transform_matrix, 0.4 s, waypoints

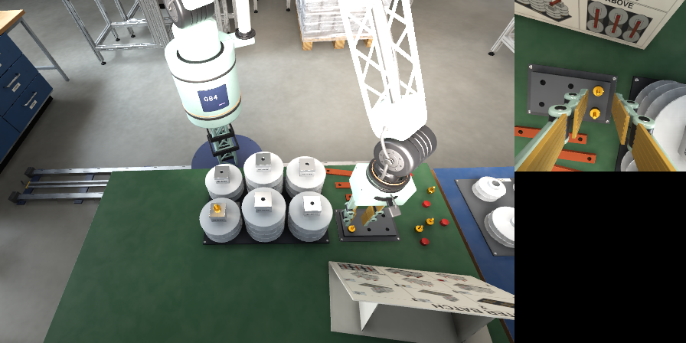R 847 282 101, -2 -1 -100, -33 -94 2, 42. Base. Camera 1078 -78 852, -56 14 -82, 32 94 -6
matrix: 0.944 -0.330 -0.016 0.847 -0.330 -0.944 -0.011 0.282 -0.012 0.015 -1.000 0.101; gripper: 0.042
base: 0.000 0.000 0.000

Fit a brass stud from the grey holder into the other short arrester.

matrix: 0.944 -0.330 0.000 0.849 -0.330 -0.944 0.001 0.286 -0.001 -0.001 -1.000 0.036
